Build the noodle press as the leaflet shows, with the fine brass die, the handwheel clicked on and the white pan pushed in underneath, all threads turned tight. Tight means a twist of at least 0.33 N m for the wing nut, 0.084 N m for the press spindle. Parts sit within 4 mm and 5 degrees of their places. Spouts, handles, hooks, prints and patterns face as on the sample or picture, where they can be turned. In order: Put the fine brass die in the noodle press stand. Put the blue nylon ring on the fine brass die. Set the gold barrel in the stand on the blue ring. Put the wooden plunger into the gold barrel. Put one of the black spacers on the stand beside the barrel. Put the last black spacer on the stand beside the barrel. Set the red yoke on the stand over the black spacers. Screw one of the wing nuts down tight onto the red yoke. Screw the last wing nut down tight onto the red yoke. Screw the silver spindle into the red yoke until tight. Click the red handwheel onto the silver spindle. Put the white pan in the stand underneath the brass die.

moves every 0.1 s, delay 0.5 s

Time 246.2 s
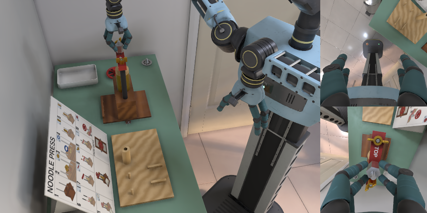C545 R460681520503600501415503448022t518481631i519519631m481519631r481481631e532624543 L562667408500600500430500571112t519566631i519434631m481434631r481566631e614612352

R502499500498431499500
R502500500498431500500
R502499500498431500500t500506500i500494500m500495500r500506500
R502499499498431499500
R502499500499443499500t500506500m500495500r500506500
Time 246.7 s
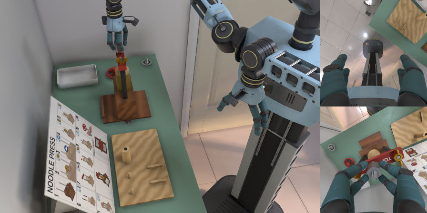C545 R460681520503600501499501400022t518481631i519519631m481519631r481481631e531628544 L562667408500600500430500571112t519566631i519434631m481434631r481566631e614612352

R501499500499464500500t500506500i500494500m500495500r500506500
Rt500506500i500494500m500495500r500506500
Rt500506500i500494500m500495500r500506500
R502499500t500506500i500499500m500494500r500506500
Rm500494499r500501499
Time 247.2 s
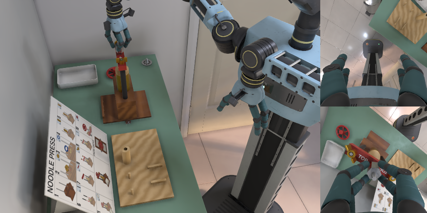C545 R460681520503600501583498445013t518486631i519515631m481515631r481485631e531631545 L562667408500600500430500571112t519566631i519434631m481434631r481566631e614612352

R502500500500504500500m500493499
R502500500501523500500t500509495i500487494m500488494r500513494
R502500500502544500500t500520487i500468481m500470481r500532481
R502500500502560501500t500530478i500457465m500458465r500543465
R502499500502567501500t500530476i500456460m500457461r500543460
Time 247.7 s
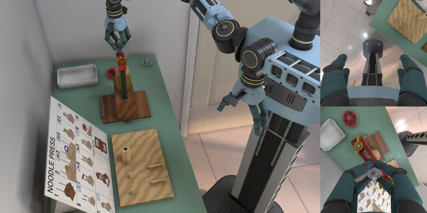C545 R460681520503600501593498465001t518493632i519511632m481511632r481491632e531631545 L562667408500600500430500571112t519566631i519434631m481434631r481566631e614612352

R502499500502569501500t499529478i500457461
R502499500502569501500m500459462
R502499500502569501500
R502499500502569501500e500489496
R501499500502569501500
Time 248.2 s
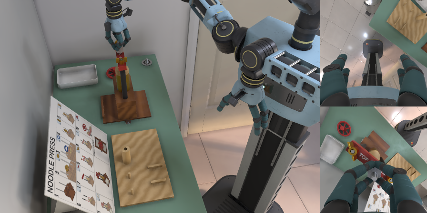C545 R460681520503600501566499425000t520497630i519508631m481506630r481495630e531629545 L562667408500600500430500571112t519566631i519434631m481434631r481566631e614612352

R501499500502569501500
R501499500502569501500
R501499500502569501500
R501499500502569501500
R501499500503569501500
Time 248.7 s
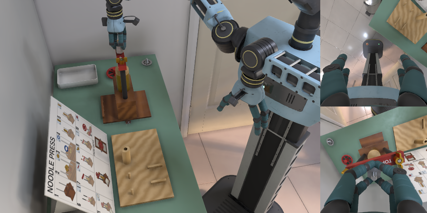C545 R460681520503600501471502404000t520498629i519507631m481506630r481495630e532626544 L562667408500600500430500571112t519566631i519434631m481434631r481566631e614612352

R501499500503569501500
R501499501503569501500
R501499501503569501500
R501499501503569501500e500485492
R501499501503569501500
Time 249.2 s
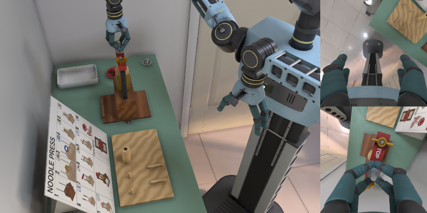C545 R461682520503600501404503473000t520498629i519507630m481506630r481495630e532622542 L562667408500600500430500571112t519566631i519434631m481434631r481566631e614612352

R501499501503569501500
R501499501503569501500
R501499501503569501500
R501499501502569500500e498484487
R501499502502569500500
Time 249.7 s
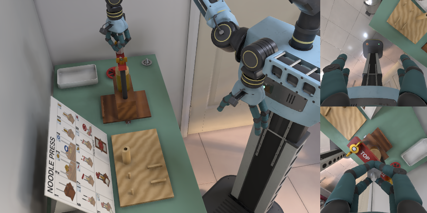C545 R461682520503600501425502567000t520498629i519507630m481506630r481495630e532617540 L562667408500600500430500571112t519566631i519434631m481434631r481566631e614612352

R501499502502569500500
R501499502502566500500i500458462m500460463r500541461
R502499502502547500500t499519487i500467475m500469476r500532475
R502498502501525500500t499500497i500490493m500492493r500508493
Rt499485501i500509500m500511500r500489500
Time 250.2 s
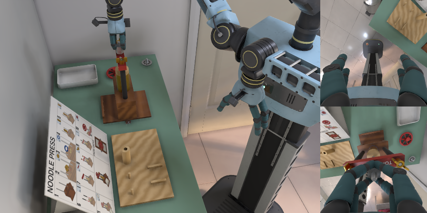C545 R460682520502600501516499599000t520498629i519507630m481506630r481495630e532610535 L562667408500600500430500571112t519566631i519434631m481434631r481566631e614612352

R502498501t499485502i500513501m500514501r500486501
Rt499485503i500515502m500515502r500485502
Rt499494501i500509501
Ri500503500m500503500r500497500
R501499500500496500500t500501500i500499500m500499500r500501500
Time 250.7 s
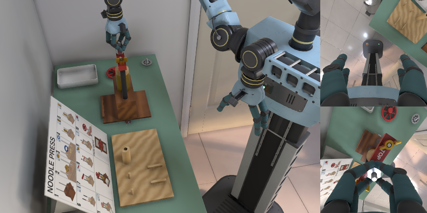C545 R460683520503600502577497564000t520495629i519507629m481507630r481493630e532606532 L562667408500600500430500571112t519566631i519434631m481434631r481566631e614612352

R502499500499477500500
R502499500499455499500m500498500
R502500500498437499500e499515512
R502500500498430499500
R502499500498428499500
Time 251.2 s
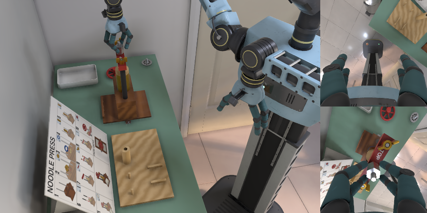C545 R460682520503600501577497564024t518480631i519521631m481521631r481479631e532606532 L562667408500600500430500571112t519566631i519434631m481434631r481566631e614612352

R502499500498428499500
R502499500498428499500
R502499500498429499500
R501499500498429499500
R501499500498428499500
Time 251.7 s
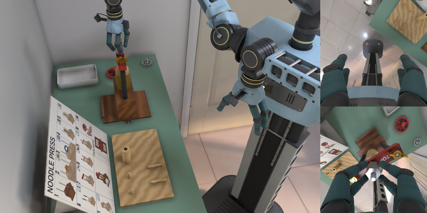C545 R460682520503600501526498597022t519481631i519519631m481519631r481481631e532610535 L562667408500600500430500571112t519566631i519434631m481434631r481566631e614612352

R502499500498428499500
R502499500498428499500e499510504
R502499500498428499500
R502499500498428499500
R502499500498428499500
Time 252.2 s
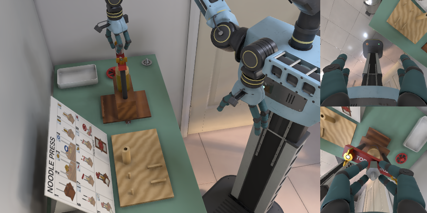C545 R460682520503600501423501563022t519481631i519519631m481519631r481481631e532619541 L562667408500600500430500571112t519566631i519434631m481434631r481566631e614612352

R502500500498429499500
R501500499498428499500
R501499500498428499500t500505500i500496500m500496500r500505500
R501499500498428499500
R502499500498432499500t500505500i500496500m500495500r500505500
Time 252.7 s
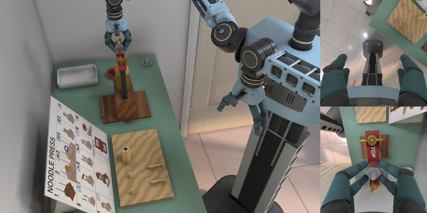C545 R460682520503600501407503464022t519481631i519519631m481519631r481481631e532623543 L562667408500600500430500571112t519566631i519434631m481434631r481566631e614612352

R502499500499452499500t500505500i500498500m500495500r500505500
R502499500499474500500t500505500i500501500m500496500r500505500
Rt500505500m500495500r500505500
Rt500505500m500495500r500505500
Rt500506500m500495500r500505500
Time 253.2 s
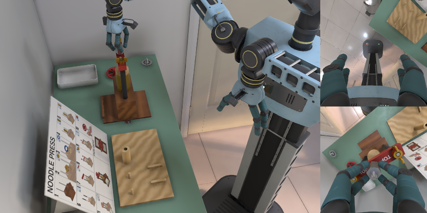C545 R460682520503600501474502403016t519484631i519517631m481517631r481484631e532627544 L562667408500600500430500571112t519566631i519434631m481434631r481566631e614612352

Rm500495500r500505500
R502499500501512500500m500494499r500500499
R502499499501532500500t500513493i500482493m500481490r500519490
R502500499502551501500t500524484i500465479m500465475r500535475
R502499499502561501500t499531475i500457466m500457460r500543460
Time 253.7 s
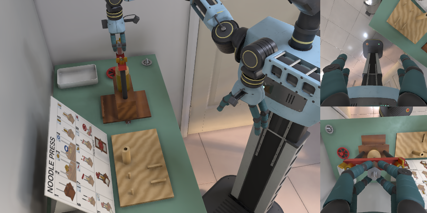C545 R460682520503600501517500401009t519491632i519517631m481511631r481490631e532628544 L562667408500600500430500571112t519566631i519434631m481434631r481566631e614612352

R502499499502564501500t499528478i500461468m500459462
R502498499502565501500t498526480i500462469
R501498500502566501500r500541462
R501498500502566501500e500489496
R501498500501566502500
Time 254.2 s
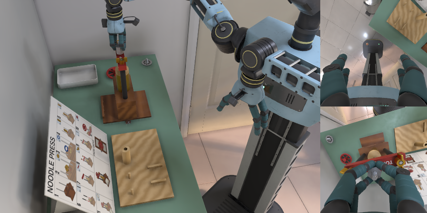C545 R460683521503600501479502402000t520498629i519510629m481506630r481495630e532627544 L562667408500600500430500571112t519566631i519434631m481434631r481566631e614612352

R501498500502565502500
R500498500502565501500
R500498500502565501500
R500498500502566501500
R500498501502566502500
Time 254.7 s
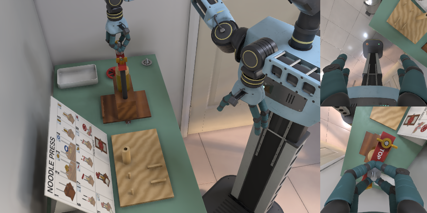C545 R461683520503600502408504460000t520499628i519509628m481505630r481495630e532623543 L562667408500600500430500571112t519566631i519434631m481434631r481566631e614612352

R500498501503566501500e500485491
R500498501503566501500
R500498501503566501500
R500498501502566501500
R501498502502565501500
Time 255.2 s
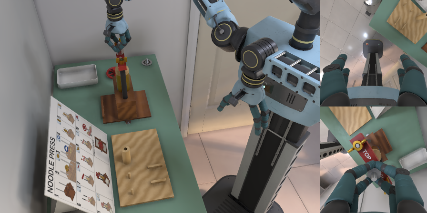C545 R461683520503600501410503543000t520499628i519509628m481505630r481495630e532620541 L562667408500600500430500571112t519566631i519434631m481434631r481566631e614612352

R501498502502565501500
R501498502503566501500e498483486
R501498502502566500500
R501498502502554500500t499522483i500465474m500464468r500538467
R502497502501534500500t499508494i500480489m500480486r500521485
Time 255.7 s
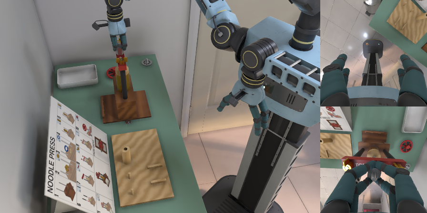C545 R461684520503600501493499600000t520499628i519509628m481505630r481495630e532613537 L562667408500600500430500571112t519566631i519434631m481434631r481566631e614612352

R502497502t499489501i500501500m500504498r500496498
Rt499483503i500510503m500514501r500487501
Rt499482503i500512503m500515501r500485501
Rt499487502i500512503m500515502r500486502
Rt499496501i500504501m500507501r500494501
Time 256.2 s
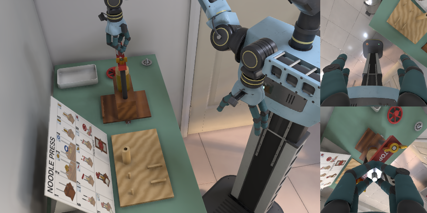C545 R460684520503600501569497572000t520499628i519509628m481505630r481495630e532608533 L562667408500600500430500571112t519566631i519434631m481434631r481566631e614612352

Rt499501500m500501500r500500501
R502499500500488500500t500502500m500498500r500502500
R502499500499467500500i500499500
R502499500498447500500t500501500m500498500
R502499500498435499500e500515512
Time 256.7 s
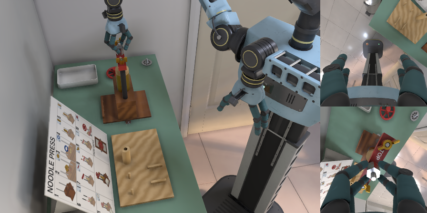C545 R460683520503600501578497563025t519479631i519520631m481521631r481479631e532607532 L562667408500600500430500571112t519566631i519434631m481434631r481566631e614612352

R502499500498432499500
R502499500498431499500
R502499500498431499500
R501499500498431500500
R502499500498431500500t500505500i500495500m500496500r500506500
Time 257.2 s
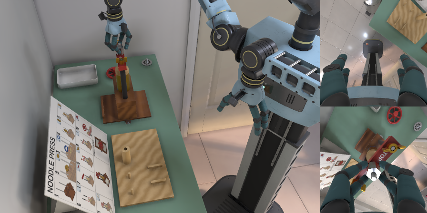C545 R460683520503600501556497583023t519481631i519520631m481520631r481480631e532609534 L562667408500600500430500571112t519566631i519434631m481434631r481566631e614612352

R502499500498431499500
R502500500499443499500t500506500i500495500m500496500r500506500
R501499500499464499500t500506500i500495500m500496500r500506500
Rt500506500i500495500m500496500r500506500
Rt500499500i500495500m500496500r500506500
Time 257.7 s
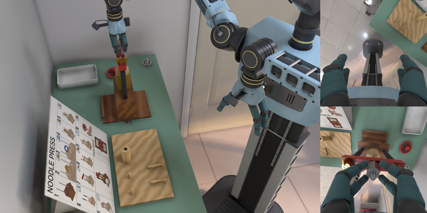C545 R460683520503600501461500592022t518481631i519519631m481519631r481480631e532616539 L562667408500600500430500571112t519566631i519434631m481434631r481566631e614612352

Ri500495500m500496501r500506500
Rt500498499i500495500m500496500r500501499
Ri500500499m500495500
R502500500m500494500
R502500500501510501500t500506498i500489495m500491496r500512495
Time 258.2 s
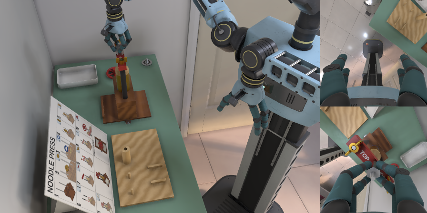C545 R460683520503600501410502543006t518489632i519512631m481513631r481489632e532620541 L562667408500600500430500571112t519566631i519434631m481434631r481566631e614612352

R502499500501527501500t500518491i500472484m500475484r500529483e500492496
R502499500501544501500t500524487i500465476m500467475r500536475
R503499500501553501500t500522487i500466475m500467474r500535474
R503498500502555501500t500523485i500465471m500464469r500538469
R502498500502556501500t499526483i500462466m500461464r500540464
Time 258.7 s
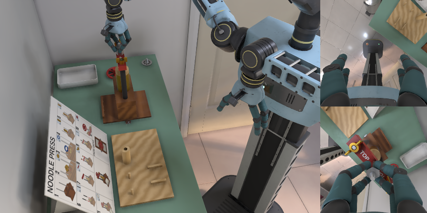C545 R460683520503600501410503543006t518487631i519510631m481508632r481490631e532620541 L562667408500600500430500571112t519566631i519434631m481434631r481566631e614612352

R502498500501546501500t499526482i500461464m500460462r500541462
R502498499501529501500t499524484i500463468m500462465r500539465
Rt499520489i500470478m500467475r500533476
Rt499524486i500469474m500462468r500534472
Rt499527483i500466470m500458462r500537468
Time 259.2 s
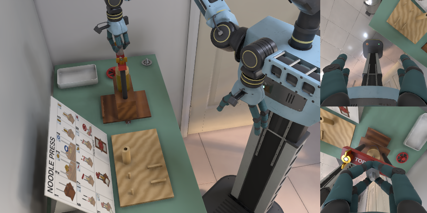C545 R460684521503600501447501585000t519492629i519504629m481505630r481494630e532617540 L562667408500600500430500571112t519566631i519434631m481434631r481566631e614612352

Rt499528482i500464467m500457459r500538465
Rt499522487i500471477m500464472r500531476
Rt500508497i500489494m500486493r500512494
Rt500499500i500501500m500501500r500499500
Rt500497500i500503500m500503500r500497500
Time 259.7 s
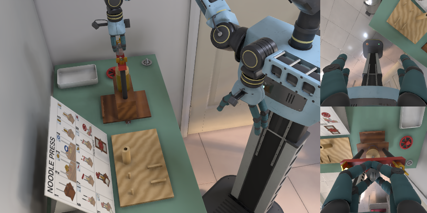C545 R460684520503600502485499599000t519491629i519502629m481507631r481497629e532614538 L562667408500600500430500571112t519566631i519434631m481434631r481566631e614612352

Rt500496500i500505500m500504500r500495500
Rt500490501i500515501m500510500r500485501
Rt499489502i500519502m500510500r500481501
Rt499495501i500522502m500506500r500479502
Rt500501501i500518502r500482501
Rt500503500i500505501r500495501
Ri500497500r500503500
Ri500494500r500506500
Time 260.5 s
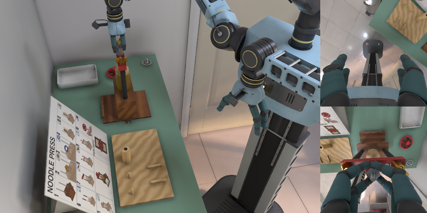C545 R460684520503600502485499599004t519484630i519504628m481513631r481495629e532614538 L562667408500600500430500571112t519566631i519434631m481434631r481566631e614612352

Ri500495500r500505500
hold
R502499500
R502498500
R502496500
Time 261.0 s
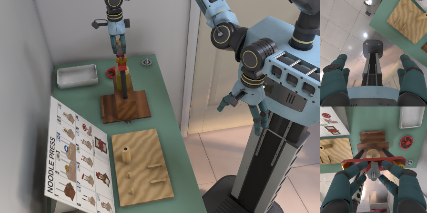C545 R460684520503600502486499599026t519481631i519523631m481519631r481477631e532614538 L562667408500600500430500571112t519566631i519434631m481434631r481566631e614612352

R502490500
R502483500
R503477498
R506473494
R509475492
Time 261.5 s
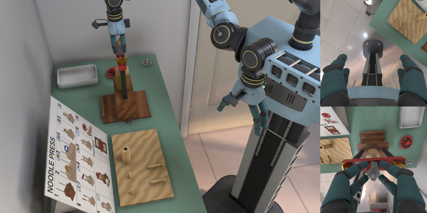C545 R460683520503600502486499599022t519481631i519519631m481519631r481481631e532614538 L562667408500600500430500571112t519566631i519434631m481434631r481566631e614612352

R510481491
R509489492
hold
hold
hold
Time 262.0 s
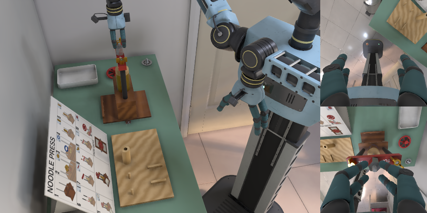C545 R461676519503600502486499599022t519481631i519519631m481519631r481481631e533613538 L562667408500600500430500571112t519566631i519434631m481434631r481566631e614612352

hold
B499497498
B495490491
B489478482
B483467473
B479458466
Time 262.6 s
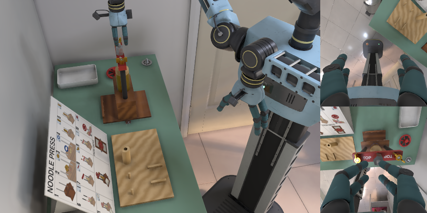C545 R463672517503600502486499599022t519481631i519519631m481519631r481481631e535611537 L562667408500600500430500571112t519566631i519434631m481434631r481566631e614612352

B476452460
B474448457
B473447456
B474450458
B477455462
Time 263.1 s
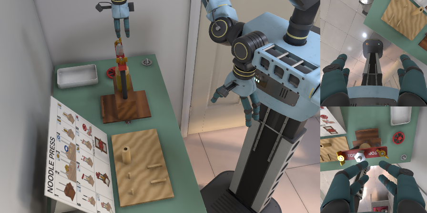C545 R464672535503600502491498600022t519481631i519519631m481519631r481481631e537611549 L557667420500600500434500575112t519566631i519434631m481434631r481566631e606612361

B481462469
B486472477
B491483486
hold
hold
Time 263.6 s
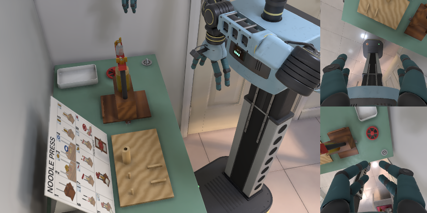C545 R469673587503600501507499600022t519481631i519519631m481519631r481481631e544611588 L543667460500600500446501584112t519566631i519434631m481434631r481566631e584612391

hold
hold
hold
hold
hold
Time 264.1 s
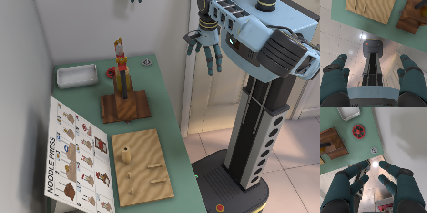C545 R475672606503600501513499599022t519481631i519519631m481519631r481481631e550611607 L541667475500600500451500587112t519566631i519434631m481434631r481566631e576612406

hold
hold
hold
hold
hold
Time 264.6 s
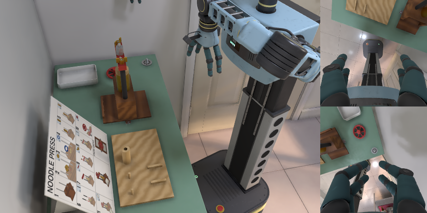C545 R474673606503600501513499599022t519481631i519519631m481519631r481481631e549611607 L540667476500600499451501587112t519566631i519434631m481434631r481566631e575612407

hold
Re500511507
Re499525514
Re498536519
Re496541519
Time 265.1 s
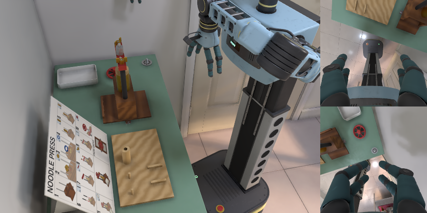C545 R474672606503600501513499599022t519481631i519519631m481519631r481481631e549611607 L540667475500600500451500587112t519566631i519434631m481434631r481566631e575612407

Re494541516
Re492541513
Re492540510
Re490537507
Re488534504
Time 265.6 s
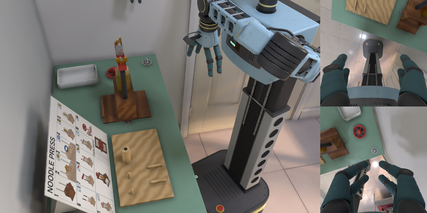C545 R474672606503600501513499599022t519481631i519519631m481519631r481481631e549621612 L541667475500600500451500587112t519566631i519434631m481434631r481566631e576612407

Re490528502
hold
hold
hold
hold
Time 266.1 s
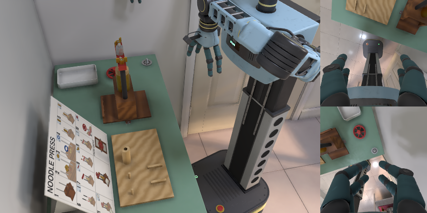C545 R474672606503600500513499599022t519481631i519519631m481519631r481481631e546637616 L540667475500600500451500587112t519566631i519434631m481434631r481566631e576612407

R500505498500497500500
R497513496500494499500t500499500i500501500m500501500r500499500e498495499
R491527493500488499500
R487539490500484498500t500498500i500502500m500502500r500498500
R483549488500480498500t500498500i500502500
R482553487500477498500t500497500i500503500m500502500r500498500
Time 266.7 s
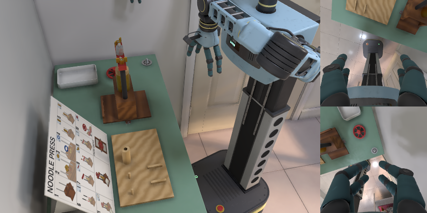C545 R474672606503600501513499599022t519481631i519519631m481519631r481481631e545641616 L540667475500600500451500587112t519566631i519434631m481434631r481566631e576612407

R482555486500476498500t500498500i500502500m500502500r500498500
R482555486500476498500t500498500i500502500m500503500r500497500
R482556486501476498500m500502500r500498500
R481556486501476498500t500498500i500502500m500502500r500498500
R481556486501476498500i500502500
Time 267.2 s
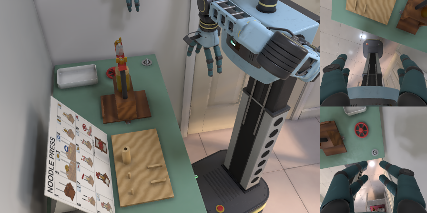C545 R469687602506600502492499600026t519479631i519521631m481521631r481479631e540641615 L540667475500600500451500587112t519566631i519434631m481434631r481566631e575612407

R481556486501476498500t500498500i500503500m500502500r500498500
R482556486501476498500i500502500m500502500r500498500
R482556486502476499500t500498500i500502500m500503500r500497500
R482555486502476499500r500498500
R481555486502476499500t500498500i500502500m500502500r500498500
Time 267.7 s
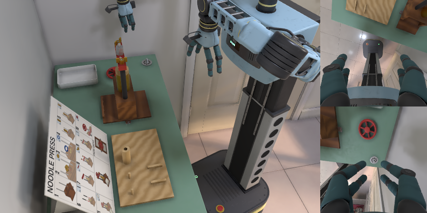C545 R460710597510599505458499591032t519476631i519524631m481524631r481476631e528645610 L540667475500600500451500587112t519566631i519434631m481434631r481566631e576612407

R482554486502477499500t500498500i500502500
R483551486502478499500i500502500m500502500r500498500
R486540489502482500500m500501500
R491528492501487500500r500499500
R496515496501493501500
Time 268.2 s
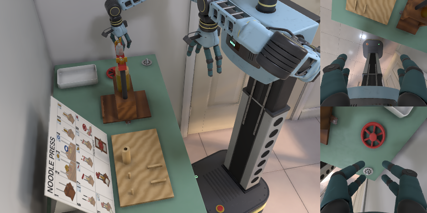C545 R452734592511599510430500571037t519473631i519527631m481527631r481473631e515655601 L540667475500600500451500587112t519566631i519434631m481434631r481566631e576612407

hold
hold
hold
hold
hold
